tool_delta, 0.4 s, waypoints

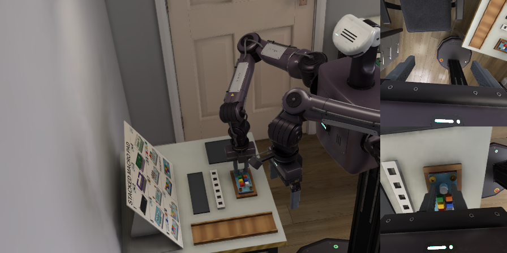R 61 1483 1466, 1 100 0, 99 -1 12, 28. L 154 1089 992, 0 100 0, -33 0 94, 110. Base. Camera 1532, -6 65 76, 100 9 0

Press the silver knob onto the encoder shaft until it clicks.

R523501457 L500499500500500500500 B500500500
